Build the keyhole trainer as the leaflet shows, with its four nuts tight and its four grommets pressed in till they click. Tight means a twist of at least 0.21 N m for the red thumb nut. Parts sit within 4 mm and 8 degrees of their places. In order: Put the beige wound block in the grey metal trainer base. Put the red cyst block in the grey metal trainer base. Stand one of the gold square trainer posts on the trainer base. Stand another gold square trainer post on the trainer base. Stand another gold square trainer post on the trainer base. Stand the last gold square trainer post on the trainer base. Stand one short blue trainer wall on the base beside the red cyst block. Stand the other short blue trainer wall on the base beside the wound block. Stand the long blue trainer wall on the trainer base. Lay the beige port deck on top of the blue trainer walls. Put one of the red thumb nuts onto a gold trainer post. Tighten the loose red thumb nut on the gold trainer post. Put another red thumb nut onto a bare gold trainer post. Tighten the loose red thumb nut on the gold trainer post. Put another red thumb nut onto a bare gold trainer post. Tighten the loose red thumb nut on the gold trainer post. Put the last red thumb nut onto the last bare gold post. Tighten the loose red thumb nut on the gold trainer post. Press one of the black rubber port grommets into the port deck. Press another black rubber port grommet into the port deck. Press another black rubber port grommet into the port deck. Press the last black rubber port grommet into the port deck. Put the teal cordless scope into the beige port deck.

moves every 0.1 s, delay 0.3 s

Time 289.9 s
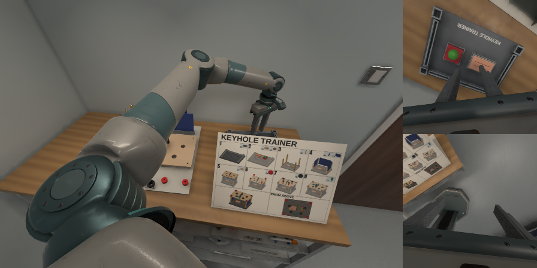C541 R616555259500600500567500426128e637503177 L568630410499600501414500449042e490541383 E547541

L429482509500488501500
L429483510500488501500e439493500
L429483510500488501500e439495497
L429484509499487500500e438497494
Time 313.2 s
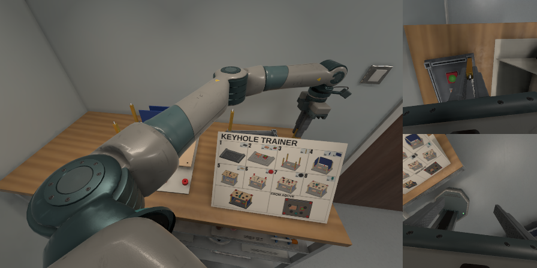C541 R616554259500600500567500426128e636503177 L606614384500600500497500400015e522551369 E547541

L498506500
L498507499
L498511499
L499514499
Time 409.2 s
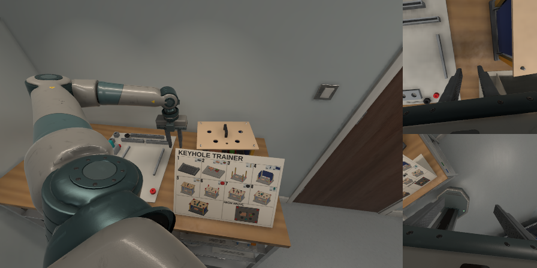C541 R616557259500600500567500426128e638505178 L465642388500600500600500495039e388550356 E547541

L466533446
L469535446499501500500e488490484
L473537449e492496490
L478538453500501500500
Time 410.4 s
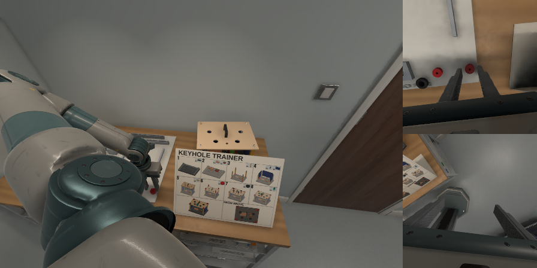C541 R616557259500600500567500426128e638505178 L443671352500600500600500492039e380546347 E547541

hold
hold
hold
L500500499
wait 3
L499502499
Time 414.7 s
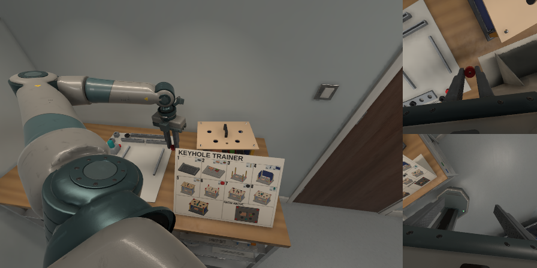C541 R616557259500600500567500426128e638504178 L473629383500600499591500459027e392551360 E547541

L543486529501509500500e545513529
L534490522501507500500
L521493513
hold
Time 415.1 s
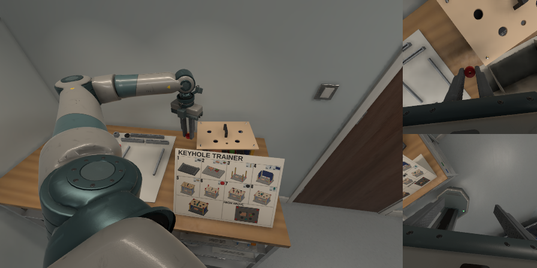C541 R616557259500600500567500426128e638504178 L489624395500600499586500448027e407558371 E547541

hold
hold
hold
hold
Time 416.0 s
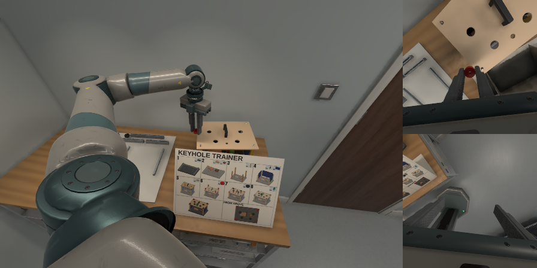C541 R616557259500600500567500426128e638504178 L495622399500600500583500445027e413559374 E547541

hold
Re501501502 Le501490501
hold
Re501502502 Le502490501
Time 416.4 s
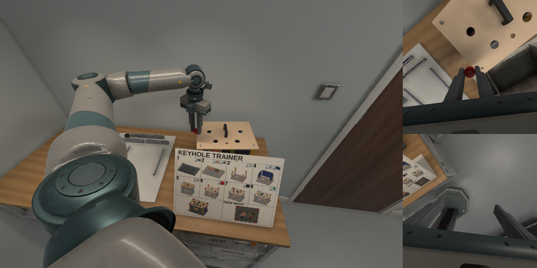C541 R616557259500600500567500426128e638504178 L495622399500600500583500445027e413556374 E547541

hold
hold
hold
hold
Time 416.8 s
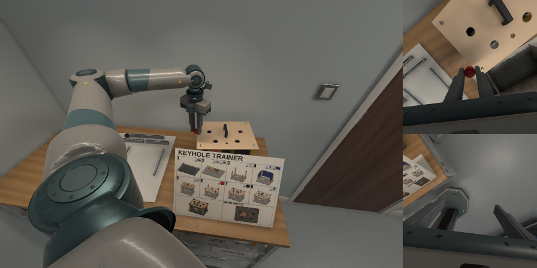C541 R616557259500600500567500426128e638505178 L495622399500600500583500445027e413554374 E547541

hold
L509498503
L520498508500501500500
L535497516500504500500
L547497522500506500500
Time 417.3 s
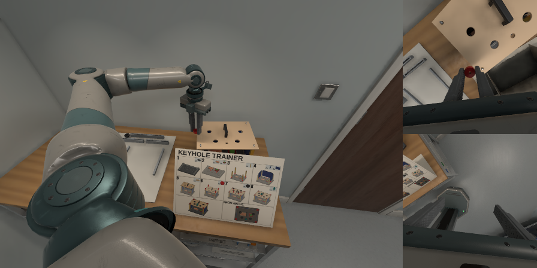C541 R616557259500600500567500426128e638505178 L495622399500600500583500445027e413553375 E547541

L557496527501509500500e560495522
L562496530501510500500
L565495531501511499500
L566495532501511499500
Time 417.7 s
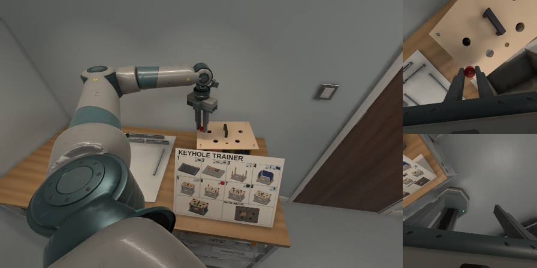C541 R616557259500600500567500426128e638505178 L506622404500600499581500441027e427553381 E547541

L566495532502512499500
L566495532502512499500
L566495532502512500500
L566496531501511500500
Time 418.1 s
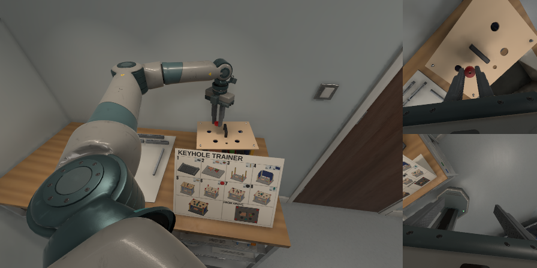C541 R616557259500600500567500426128e638505178 L526621414500600499573499432027e449552386 E547541

L564496530501510500500
L560496529502508499500
L551496524502506499500
L539496519
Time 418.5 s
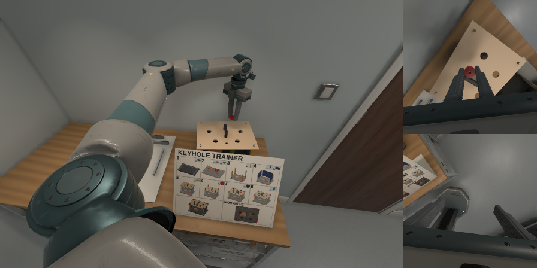C541 R616557259500600500567500426128e638504177 L547620425499600498564499423027e475552386 E547541

L524497511
hold
L503498502
hold
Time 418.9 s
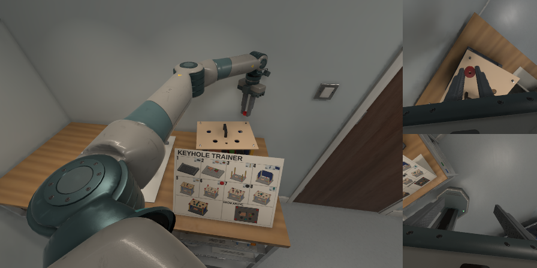C541 R615557259500600500567500426128e637504177 L563619432500600499559499419027e495551382 E547541

hold
hold
hold
hold
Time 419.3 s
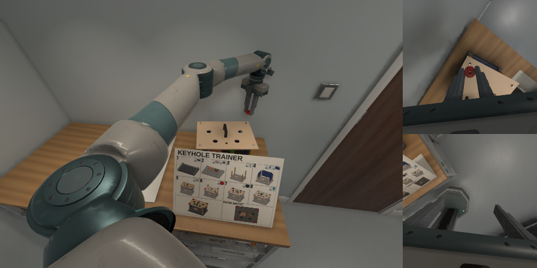C541 R615557258500600500567500426128e638504177 L565619434500600500559500419027e497551381 E547541

L498499498
hold
L497498498
L498498498
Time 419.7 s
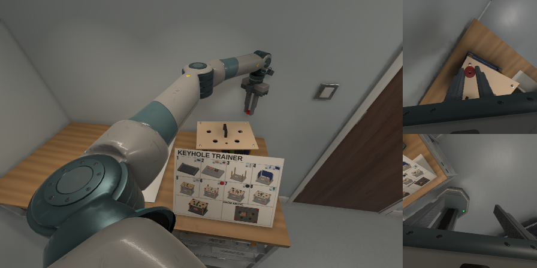C541 R615557259500600500567500426128e637505177 L565619434500600500559500419027e497551381 E547541

hold
hold
L499506498
L499513498
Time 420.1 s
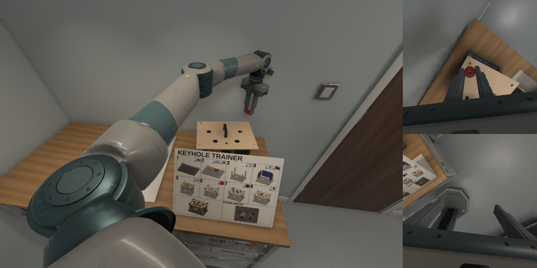C541 R615557259500600500567500426128e638505177 L565618434500600500559500419027e497551381 E547541

L499523498
L499529498
L499531498
L499528499
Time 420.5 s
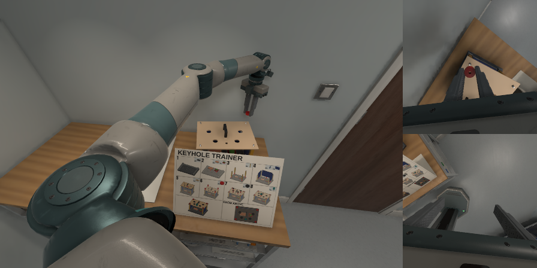C541 R615557259500600500567500426128e638505177 L565622434500600500559500419027e497553381 E547541

L499521499
L499514498
L499508498
L499505498
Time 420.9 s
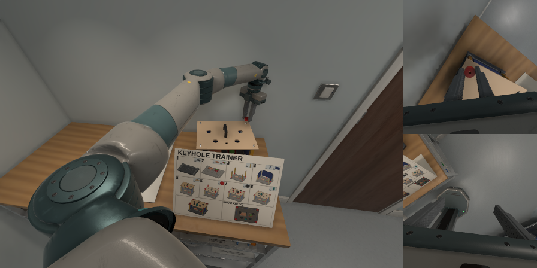C541 R615557259500600500567500426128e638504177 L565631433500600500559500419027e497558381 E547541

L499503499
L499502499
L499501498
L499500498
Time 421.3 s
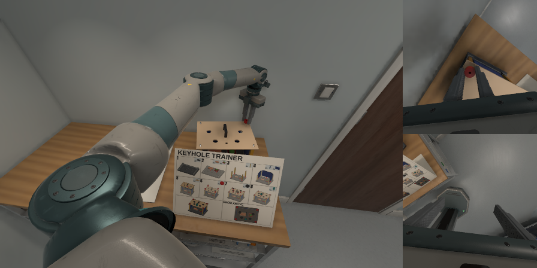C541 R615557259500600500567500426128e638505177 L565634433500600500559500419027e497560381 E547541

hold
hold
L499501499
L499503499500504500500
L499503498500522500500
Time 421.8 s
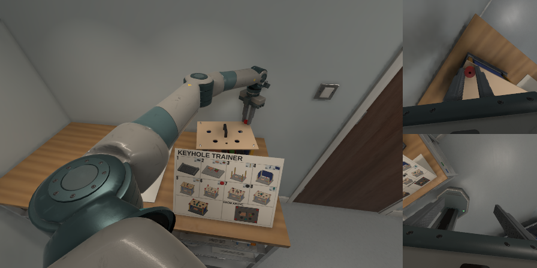C541 R615557259500600500567500426128e638505177 L565635433500600500559500419027e497560381 E547541

L499502498500544500500
L499501498500561500500
L499501499500570500500
L499501499500573500500
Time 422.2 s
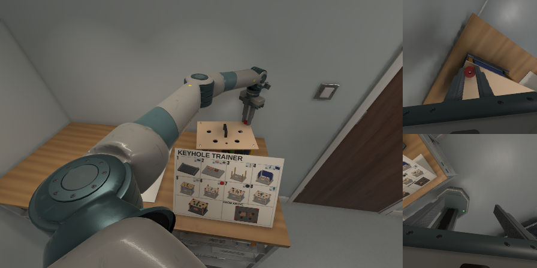C541 R615557259500600500567500426128e638505177 L565635433500600500542500409027e498560381 E547541

L499501499500574500500
L499500499500574500500
L499500499500575500500
L499500499500575500500
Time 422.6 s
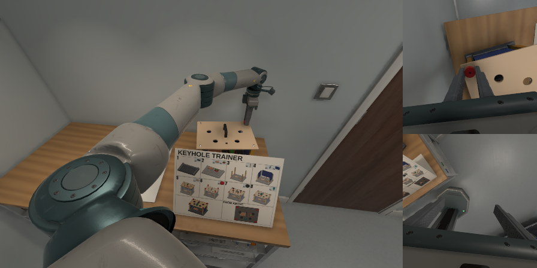C541 R616557259500600500567500426128e638505178 L565636434500600500466500406027e498561381 E547541

L499500498500575500500
L499500498500574500500
L499500499500574500500
L499500499500574500500
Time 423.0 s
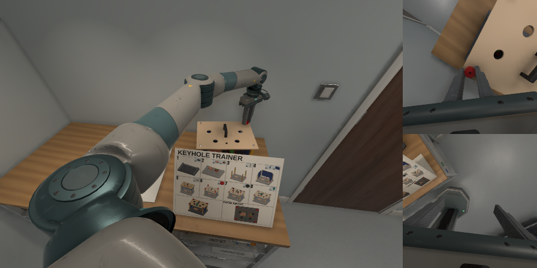C541 R616557259500600500567500426128e638505178 L565636434500600500408500461027e498561381 E547541

L499500499500571500500
L499500498500552500500
L499500498500530500510
L499500499500513500509
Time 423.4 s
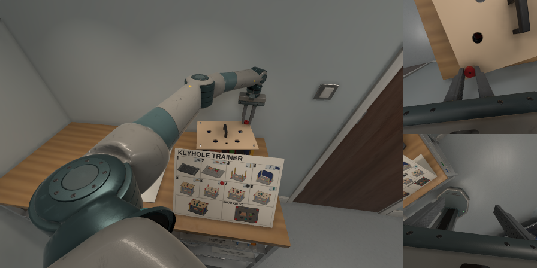C541 R616557259500600500567500426128e638505178 L565636434500600500408500539027e498561381 E547541

hold
L499499499
L499498498500496499500
L499498498500479500500
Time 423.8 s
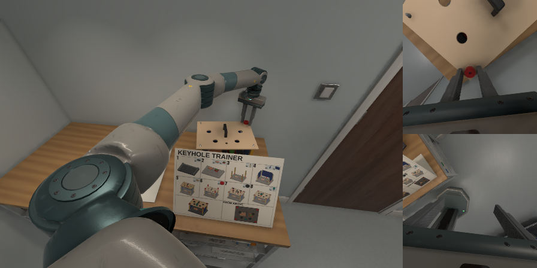C541 R615557259500600500567500426128e638505177 L565636433499600500422500562036e498561380 E547541

L499499498500459500500
L499499499500444500500
L499499499501437500500
L499499499501434500500e505498498
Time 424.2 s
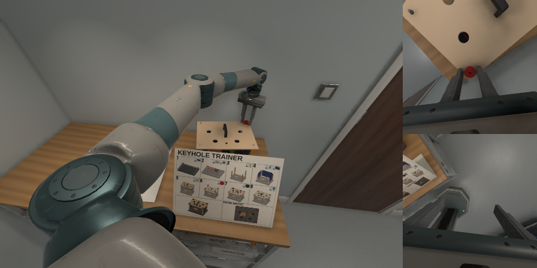C541 R615557259500600500567500426128e638505177 L565636433500600500412500547036e498561381 E547541

L499499498500433500500
L499498498500433500500
L499498498500433500500
L499499498500433500500
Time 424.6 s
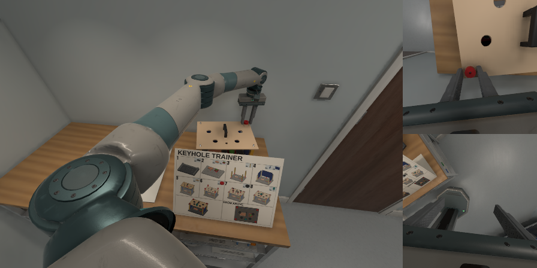C541 R615557259500600500567500426128e638505177 L565636434500600500402500478036e498561381 E547541

L499499498500433500500
L499499498501433500500
L499499499501433500500
L499498499501432500500
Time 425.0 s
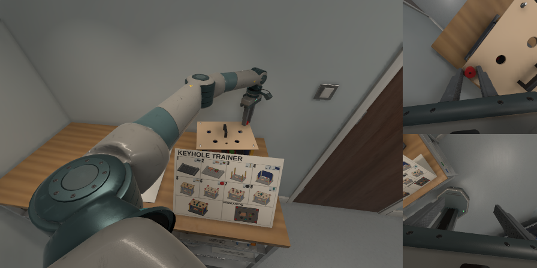C541 R615557259500600500567500426128e638505177 L565636433499600500443499418036e498561380 E547541

L499498499500436499500
L499499498500453499500
hold
L498499498500489500500
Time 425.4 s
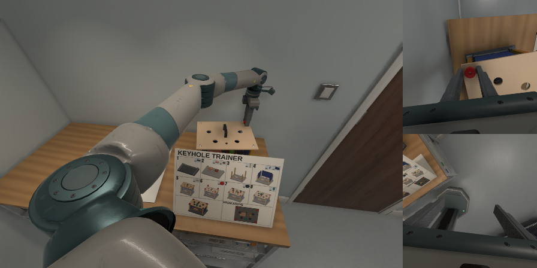C541 R615557259500600500567500426128e638505177 L565636433500600500513500401036e498561380 E547541

L498498499500496500464
hold
hold
hold
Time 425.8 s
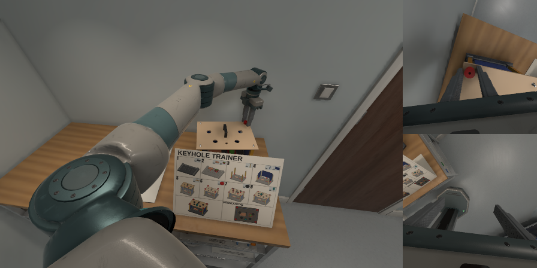C541 R615557259500600500567500426128e638505177 L565636433500600500536500407026e498561381 E547541

L499499498500504500500
L499499498500521500500
L499499498500541500500
L499499498500556500500
L499498498500563500500
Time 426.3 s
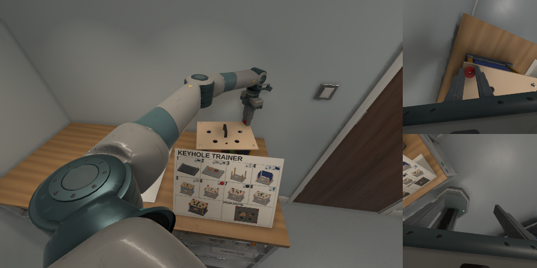C541 R615557259500600500567500426128e638505177 L565636433500600500534500406026e498561381 E547541

L499498499500566500500
L499498499500567500500
L499498499500567500500
L499498498500567499500
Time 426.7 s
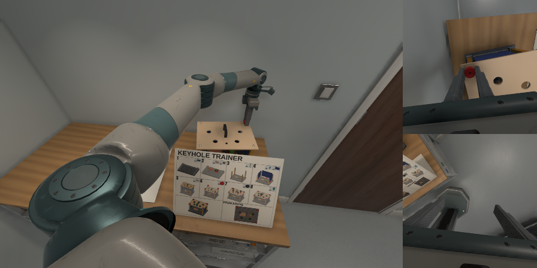C541 R615557259500600500567500426128e638505177 L565636433500600500476500403026e498561381 E547541

L499498498500567499500
L499498498500567499500
L500498499500567500500
L500498499500568500500
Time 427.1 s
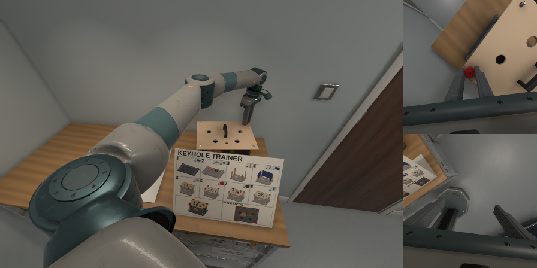C541 R615557259500600500567500426128e638505177 L565636433500600500417499445026e498561381 E547541

L500498498500568500500
L500498498500564499500
L499498498500547499500
L499498498500527499510
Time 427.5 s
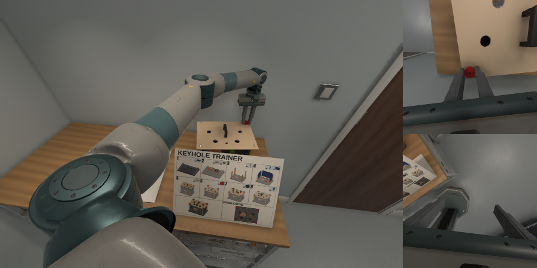C541 R615557258500600500567500426128e638505177 L565636433499600500401499516026e498561380 E547541

hold
hold
hold
L499499499500496500500
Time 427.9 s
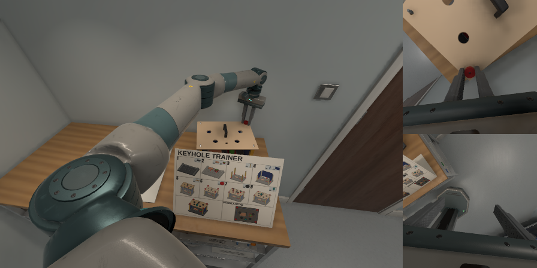C541 R615557259500600500567500426128e638505177 L565636433500600500420500561036e498561380 E547541

L499499499500479500500
L499499499500459500500
L499499499500444500500
L499499498500437500500
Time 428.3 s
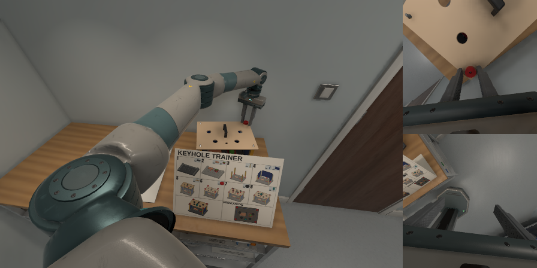C541 R615557259500600500567500426128e638505177 L565636433500600500420500560036e498561381 E547541

L499499498500434500500
L498499498500433500500
L498499499500433500500
L498499499500433500500
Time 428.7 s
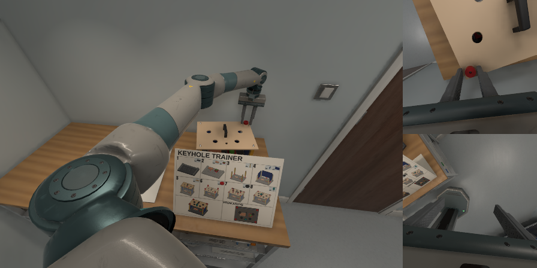C541 R615557259500600500567500426128e638505177 L565636433500600500400500505036e498561380 E547541

L499499498501433500500
L499499498501433500500e506498499
L499499498500433500500
L499498499500433500500
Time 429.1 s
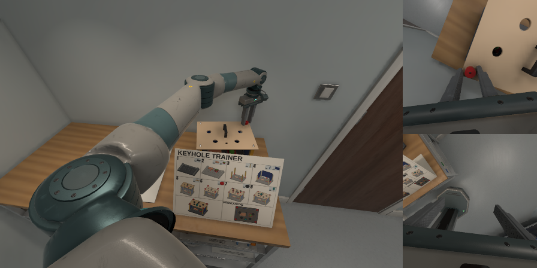C541 R615557259500600500567500426128e638505177 L565636434500600500423500436036e498561380 E547541

L499498498500433500500
L499498498500436500500
L499499498501453500500
hold
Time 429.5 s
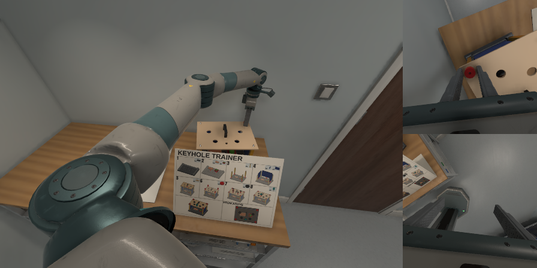C541 R615557259500600500567500426128e638505177 L565636433500600500486500401036e498560380 E547541

hold
L499498499500496500464
hold
hold
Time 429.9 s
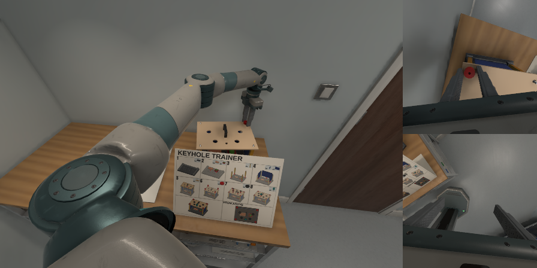C541 R615557259500600500567500426128e638505177 L565636433500600500534500406036e498560381 E547541

hold
hold
hold
hold
